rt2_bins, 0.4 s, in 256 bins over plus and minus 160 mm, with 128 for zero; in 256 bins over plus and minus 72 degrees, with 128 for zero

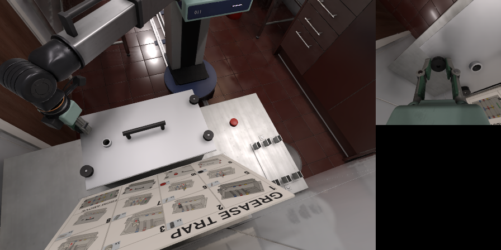R 609 -624 210, 0 0 -100, 59 81 1, 32. Camera 931 -418 767, -38 19 -91, 32 95 6

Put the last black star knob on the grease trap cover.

0 128 128 128 128 128 147 134
